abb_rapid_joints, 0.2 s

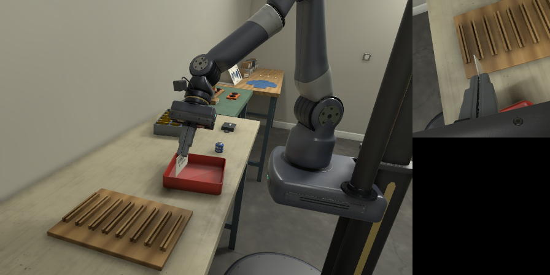R joints -25 25 106 51 42 81, 401 284 145, 5 59 -80, 100 -6 1, 0. Torso joints 529. Base. Camera 231 855 421, 18 -91 -37, -97 -23 8
MoveAbsJ [-24.5,25.0,105.6,51.2,41.9,80.7], vmax, fine, tool0;
g_MoveTo 0.3;
Set_torso [529.0];
Set_base [0.0,0.0,0.0];

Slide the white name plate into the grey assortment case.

MoveAbsJ [-14.5,24.6,105.7,47.0,49.4,76.5], vmax, fine, tool0;
g_MoveTo 0.0;
